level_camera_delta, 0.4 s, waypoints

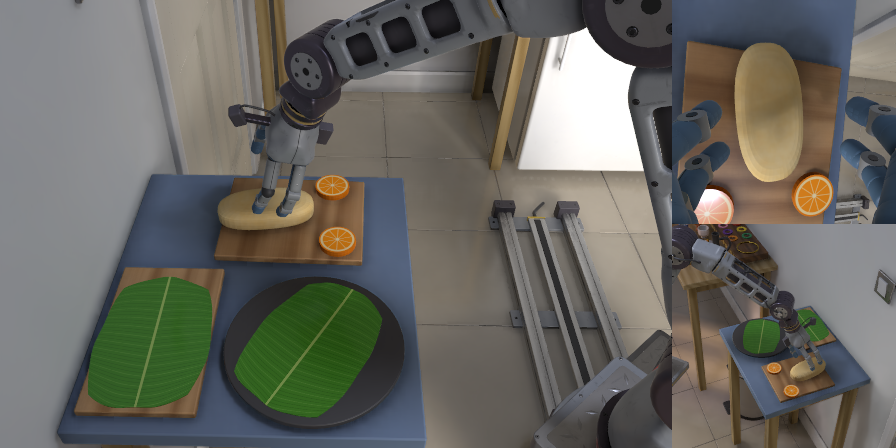R -98 606 745, -35 91 23, -8 -27 96, 92, tips 18 -54 146, 18 54 147, -18 54 147, -18 -54 147. Base. Camera 697, 0 69 73, 100 0 0

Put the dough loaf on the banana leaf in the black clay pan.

R488565502473501460495t500502500i500498500m500498500r500502500 B500500500
